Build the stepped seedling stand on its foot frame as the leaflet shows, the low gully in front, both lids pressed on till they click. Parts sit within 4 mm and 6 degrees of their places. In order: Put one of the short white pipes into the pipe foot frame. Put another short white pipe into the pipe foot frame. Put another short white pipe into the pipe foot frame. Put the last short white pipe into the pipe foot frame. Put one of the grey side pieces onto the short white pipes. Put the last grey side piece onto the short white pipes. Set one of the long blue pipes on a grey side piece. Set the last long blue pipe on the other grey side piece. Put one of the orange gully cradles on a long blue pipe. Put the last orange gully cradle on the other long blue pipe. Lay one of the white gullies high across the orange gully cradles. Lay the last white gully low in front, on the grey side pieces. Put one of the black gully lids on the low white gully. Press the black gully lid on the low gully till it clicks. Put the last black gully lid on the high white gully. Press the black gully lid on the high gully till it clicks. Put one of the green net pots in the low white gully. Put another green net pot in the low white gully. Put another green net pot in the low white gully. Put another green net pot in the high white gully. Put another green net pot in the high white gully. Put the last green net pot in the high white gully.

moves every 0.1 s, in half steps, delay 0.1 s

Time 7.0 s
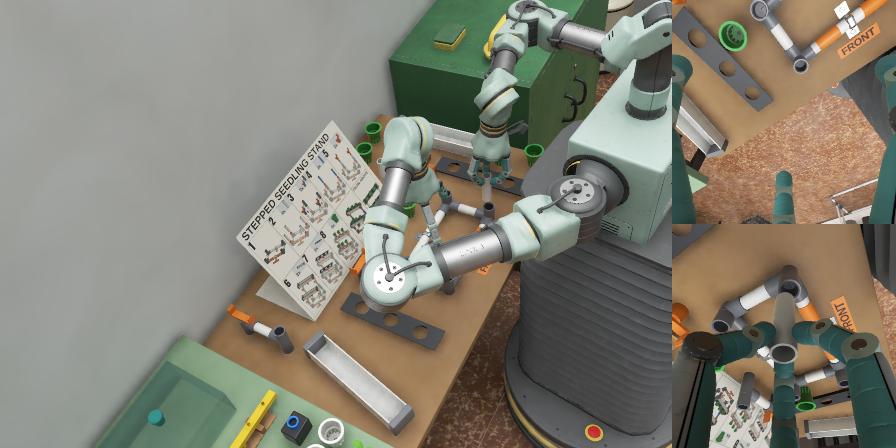C549 R535795520489599495496495400016t500484646i514508646m486508646e571735587 L493766472500600500566500575142t500582647i571459647m429459647e477730409

hold
hold
hold
R500506498504500497500
R499514496505500495500
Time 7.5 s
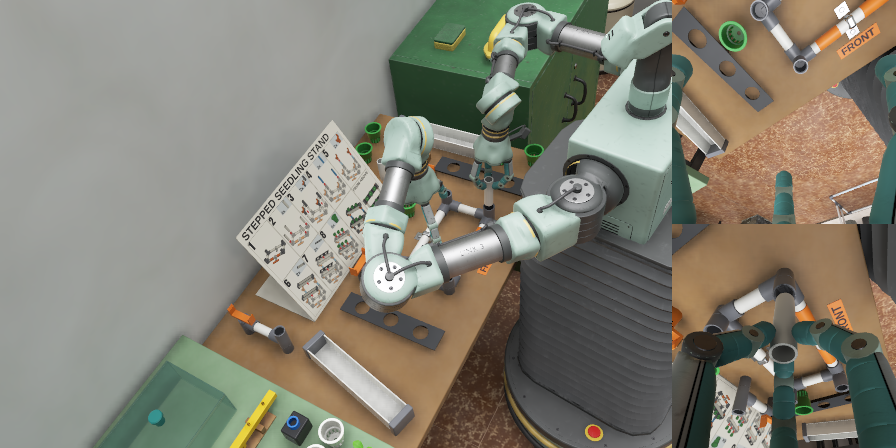C549 R536796520489599495496495400016t500484646i514508646m486508646e570737587 L493766472500600500566500575142t500582647i571459647m429459647e477730409

R499520496505500495500
R500520498
R502520500
R502522502
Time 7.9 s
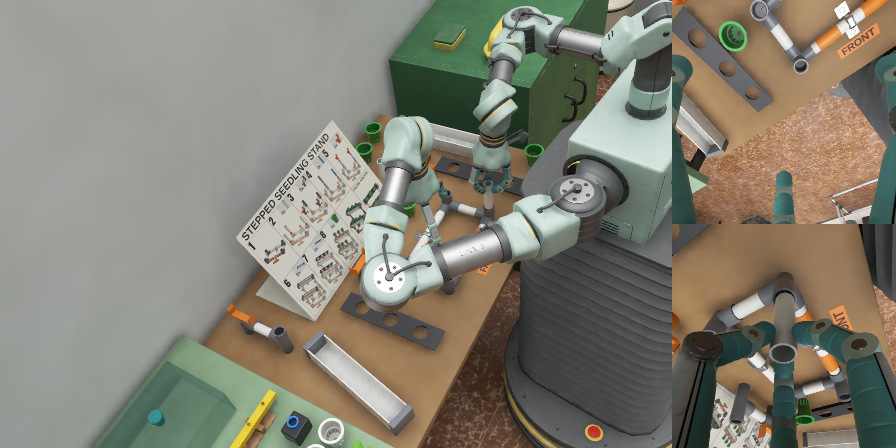C549 R535800519491600498496497400016t500484646i514508646m486508646e569738585 L493766472500600500566500576142t500582647i571459647m429459647e477730409

R502526502
R502530502
R504530499
R504526499
